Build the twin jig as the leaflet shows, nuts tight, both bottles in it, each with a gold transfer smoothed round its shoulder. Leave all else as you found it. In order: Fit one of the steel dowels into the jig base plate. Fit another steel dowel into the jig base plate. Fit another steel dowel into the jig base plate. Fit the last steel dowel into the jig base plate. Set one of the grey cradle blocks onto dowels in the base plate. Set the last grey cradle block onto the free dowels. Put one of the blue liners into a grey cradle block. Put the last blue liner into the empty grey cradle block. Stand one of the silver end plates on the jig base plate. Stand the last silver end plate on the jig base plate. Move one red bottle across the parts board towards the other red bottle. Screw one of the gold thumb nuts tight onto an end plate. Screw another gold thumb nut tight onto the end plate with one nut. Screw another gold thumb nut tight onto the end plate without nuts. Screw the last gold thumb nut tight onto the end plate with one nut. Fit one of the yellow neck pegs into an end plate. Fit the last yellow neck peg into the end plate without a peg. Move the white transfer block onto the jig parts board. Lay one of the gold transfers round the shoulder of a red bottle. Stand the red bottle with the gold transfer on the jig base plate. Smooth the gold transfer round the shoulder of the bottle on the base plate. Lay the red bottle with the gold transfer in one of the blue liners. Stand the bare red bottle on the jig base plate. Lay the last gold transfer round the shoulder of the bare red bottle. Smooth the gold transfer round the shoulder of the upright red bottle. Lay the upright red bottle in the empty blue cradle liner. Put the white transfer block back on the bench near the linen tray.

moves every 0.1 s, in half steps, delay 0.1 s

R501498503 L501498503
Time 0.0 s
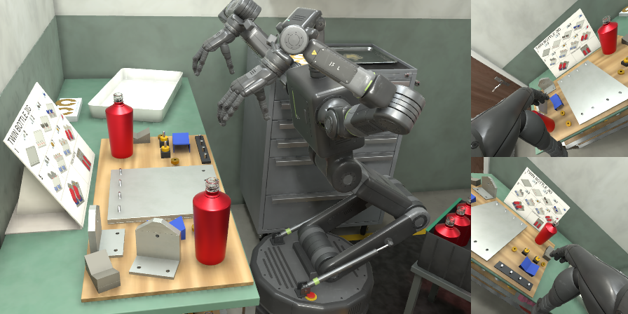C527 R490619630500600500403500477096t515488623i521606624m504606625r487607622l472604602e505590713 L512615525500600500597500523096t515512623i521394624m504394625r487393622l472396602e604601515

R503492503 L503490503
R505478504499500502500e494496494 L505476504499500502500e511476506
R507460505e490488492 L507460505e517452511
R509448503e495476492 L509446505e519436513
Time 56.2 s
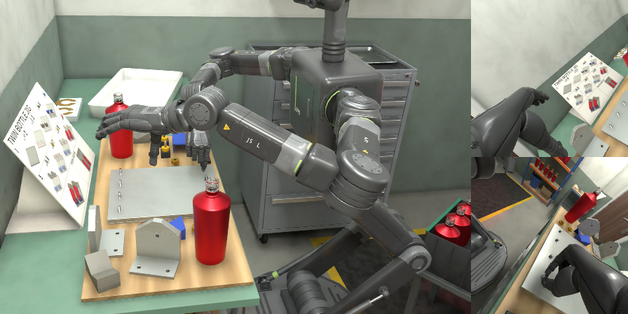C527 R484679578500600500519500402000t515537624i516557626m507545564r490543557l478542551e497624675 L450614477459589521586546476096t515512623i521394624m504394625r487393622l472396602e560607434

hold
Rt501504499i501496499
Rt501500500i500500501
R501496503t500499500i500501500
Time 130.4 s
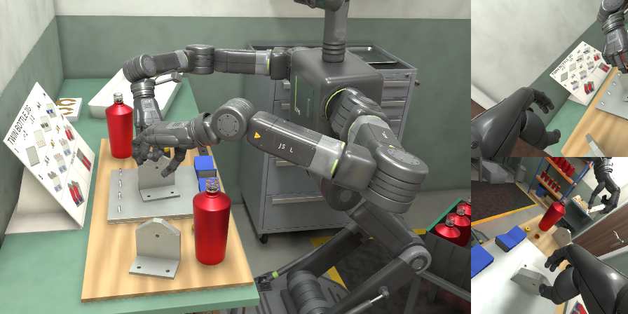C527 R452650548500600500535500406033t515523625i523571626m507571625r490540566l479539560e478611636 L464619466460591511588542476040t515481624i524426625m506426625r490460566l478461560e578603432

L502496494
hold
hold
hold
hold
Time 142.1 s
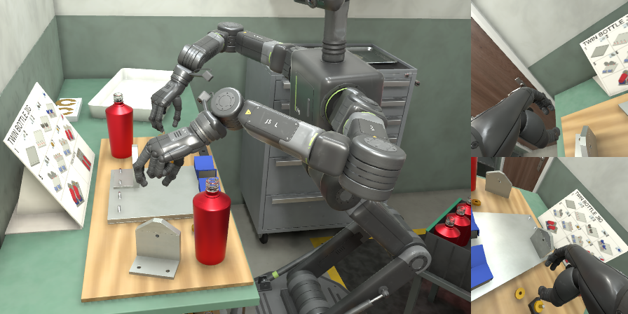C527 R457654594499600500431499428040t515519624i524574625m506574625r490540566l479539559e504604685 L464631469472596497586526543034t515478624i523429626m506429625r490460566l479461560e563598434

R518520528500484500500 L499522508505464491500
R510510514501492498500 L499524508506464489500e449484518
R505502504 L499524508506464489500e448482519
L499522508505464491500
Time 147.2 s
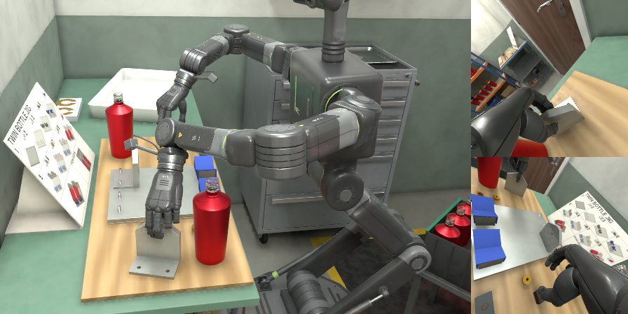C527 R460657598500600500437500423040t515519624i524574625m506574625r490540566l479539559e508605688 L464666474500600500514500599012t515468625i524440626m506440626r490460566l479461560e528601451

Lt503472488i497515494m499514492l501500497
Lt503471488i497516494m499515493r500500497
Lt503472488r500500497l501499497
Lr500500497
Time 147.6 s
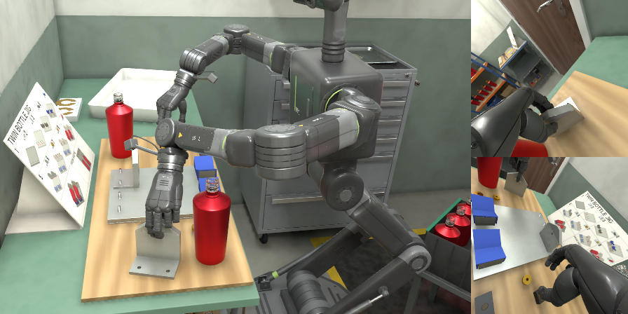C527 R460657597500600500437500423040t515519624i524574625m506574625r490540566l479539559e508605688 L464666474500600500514500599010t515467624i525442626m506442625r490460562l479461556e528601451

Lr500500497l500500498
L502494501r500500497l500500498
L501478503
L499460508502502501500
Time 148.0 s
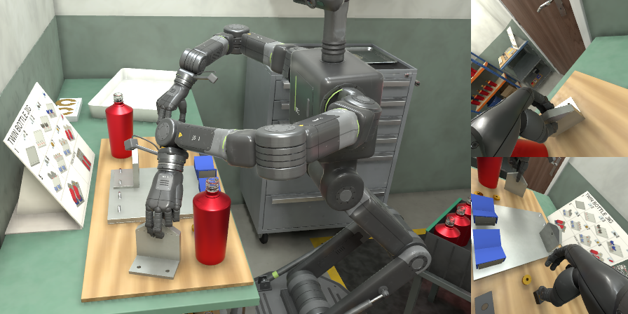C527 R459658597500600500437500423040t515519624i524574625m506574625r490540566l479539559e508605688 L464665475500600500514500599010t515467624i525442626m506441626r491460558l479460553e528600451

L490456535502512501500m500515492r499499498l500499498e489476513
L481462563500524500500e476476525
L473470586498534499500e463484538
L470476593499536502500m497515492r500498499l500499499e462486541
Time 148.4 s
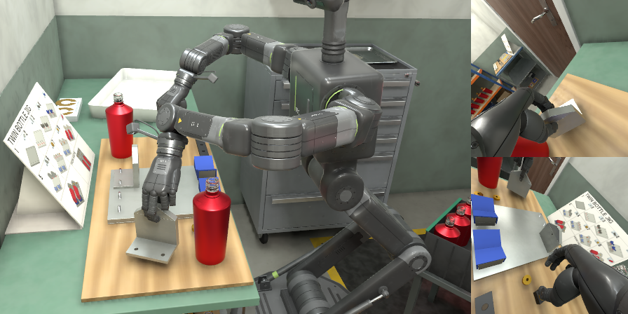C527 R460657597500600500437500423040t515519624i524574625m506574625r490540566l479539559e508605688 L460658486500600500529500596010t515467624i525442626m509441626r490459556l478459551e523596456

L470480595499538502500e460490545
L470478595500538500500e461488548
R503498499 L470478593502536501500e463490550
L474478590501536503500e468488548
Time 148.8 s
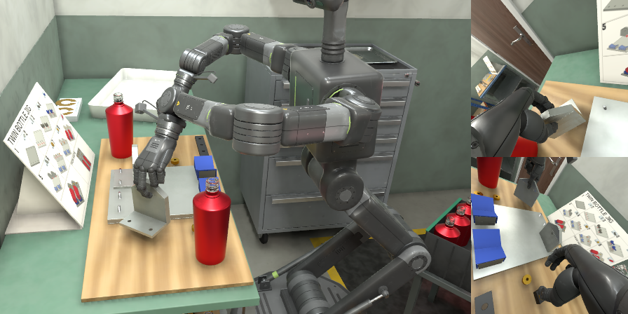C527 R459657598500600500437500423040t515519624i524574625m506574625r490540566l479539559e508605688 L453655506501600500553500585010t515467624i525442626m506441626r490457556l478458551e515594466

L474482582499538502500e475490540
L476486566500538500500e480496533
L480488544502538501500e493496512
L485492524502536501500
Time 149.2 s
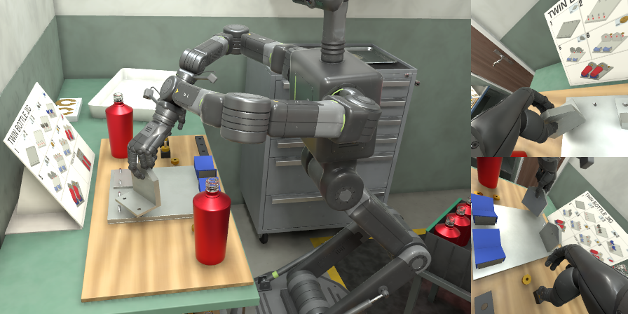C527 R459658598500600500437500423040t515519624i524574625m506574625r490540566l479539559e508605688 L448653521501600500575500566010t515467624i525442626m506441626r490457556l478458551e511593472

L487494512501536503500
L488496510499536502500
L487494512500538500500t504472488i495516493
L487494512502538501500
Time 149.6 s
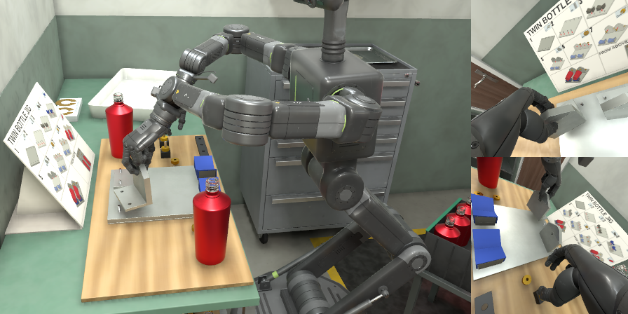C527 R459658597500600500437500423040t515519624i524574625m506574625r490540566l479539559e508605688 L444653524501600500590500544010t515467624i524442626m506441626r490457556l478458551e512594470

L487494512502536501500
L488494510501532503500e505502491
L492498505499524502500e505500493
L497502503500514500500e501506496
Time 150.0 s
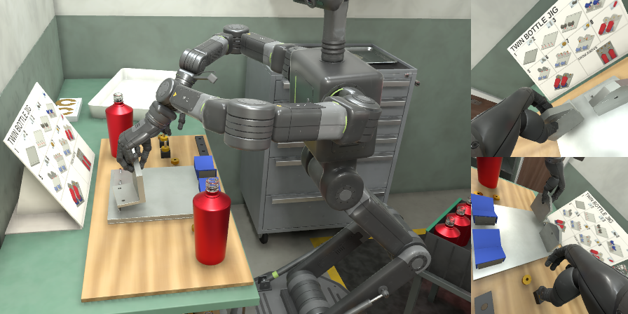C527 R459658598500600500437500423040t515519624i524574625m506574625r490540566l479539559e508605688 L441653526500600500598500522010t516467624i522441626m505442625r490457556l478458551e513595468

L499502502500506500500
L502500501502502501500
hold
Lt502472488
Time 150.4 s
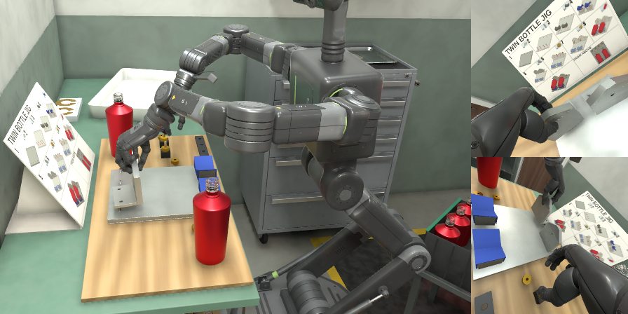C527 R459658598500600500437500423040t515519624i524574625m506574625r490540566l479539559e508605688 L441655527500600500598500519010t516467624i522441626m505442625r490457556l478458551e513596468

hold
hold
hold
L503496499501506504500t501472488i499517493
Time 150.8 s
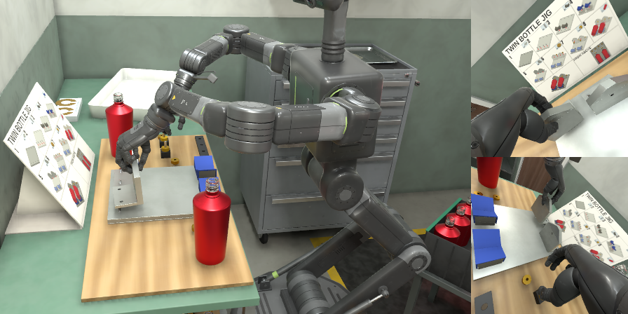C527 R459658598500600500437500423040t515519624i524574625m506574625r490540566l479539559e508605688 L441654527500600500598500519010t516467624i522441626m505442625r490457556l478458551e513596468

L505500498501512509500
L508504496502514511500
L506504496503512510500
L503506497e505504493
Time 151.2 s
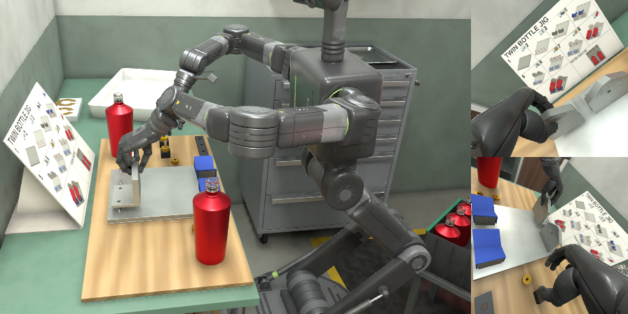C527 R459658598500600500437500423040t515519624i524574625m506574625r490540566l479539559e508605688 L441656527494600502599506511010t515467624i524442626m505442625r490457556l478458551e516598464

L503508499e501504498
Le500500500
hold
L503498499
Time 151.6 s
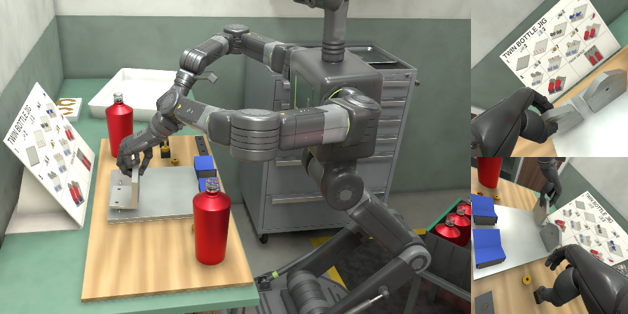C527 R459658598500600500437500423040t515519624i524574625m506574625r490540566l479539559e508605688 L441657527493600502599507510010t515467624i524442626m505442625r490457556l478458551e516598464

hold
hold
L503490499
L501482498
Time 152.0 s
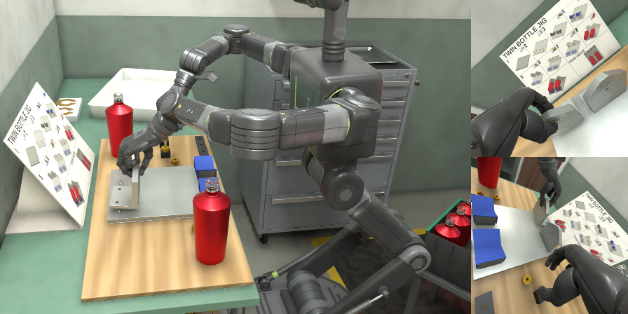C527 R459658598500600500437500423040t515519624i524574625m506574625r490540566l479539559e508605688 L442657527494600502599506510010t515467624i524442626m505442625r490457556l478458551e516598464

L501480498
L503482499
hold
hold
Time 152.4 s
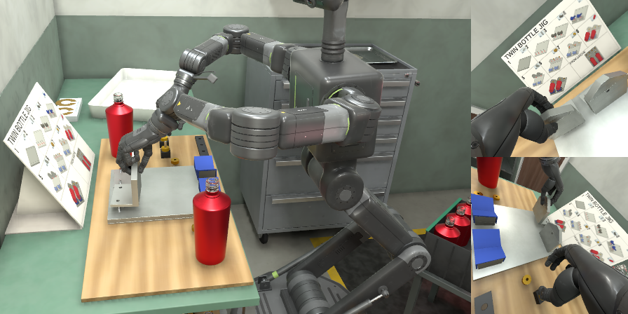C527 R459658598500600500437500423040t515519624i524574625m506574625r490540566l479539559e508605688 L442655527494600502599506510010t515467624i524442626m505442625r490457556l478458551e516597464

hold
hold
hold
L503488499
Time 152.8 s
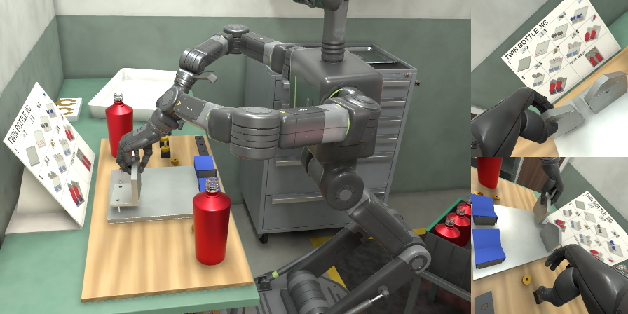C527 R459658598500600500437500423040t515519624i524574625m506574625r490540566l479539559e508605688 L441655527494600502599506510010t515467624i524442626m505442625r490457556l478458551e516597464

L503484499499498502500
L504490499499494502500
L504500501500490500500
L504506499501488498500
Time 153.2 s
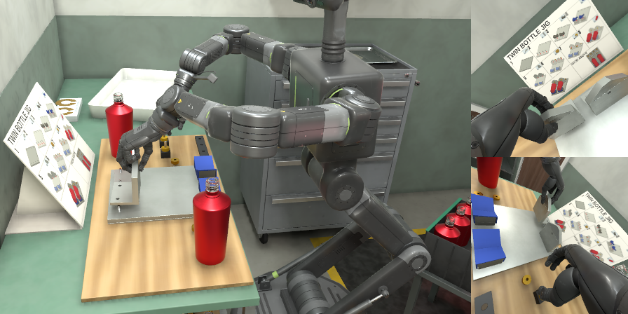C527 R459658598500600500437500423040t515519624i524574625m506574625r490540566l479539559e508605688 L442655527493600502599506514010t515467624i524442626m505442625r490457556l478458551e515597465

L503506499500490500500
L503508499
L503508499
L504504499
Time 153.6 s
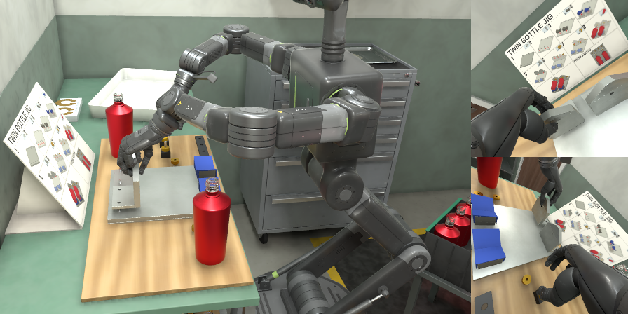C527 R459658598500600500437500423040t515519624i524574625m506574625r490540566l479539559e508605688 L442657527494600501598506518010t515467624i524442626m505442625r490457556l478458551e514598466

L503498499
hold
L503494499
L503496499
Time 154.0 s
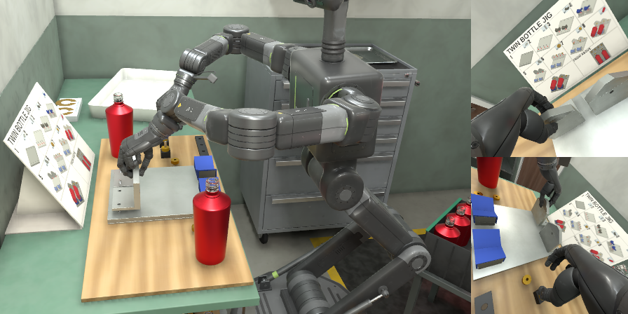C527 R459658598500600500437500423040t515519624i524574625m506574625r490540566l479539559e508605688 L442658527494600501598506518010t515467624i524442626m505442625r490457556l478458551e514599466

L503502499
L503510499e496502505
L503514499e497504503
L503512499e497506503
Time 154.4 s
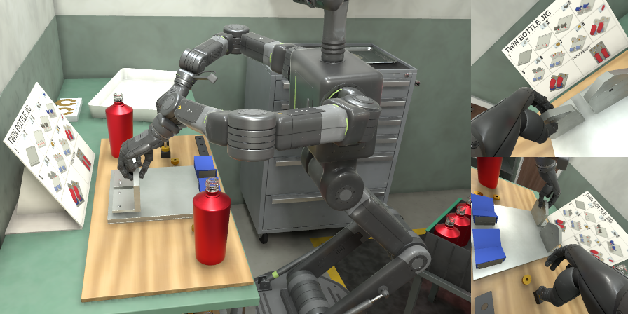C527 R459658598500600500437500423040t515519624i524574625m506574625r490540566l479539559e508605688 L442661527494600501598506518010t515467624i524442626m505442625r490457556l478458551e514599466

hold
L504498499
hold
hold
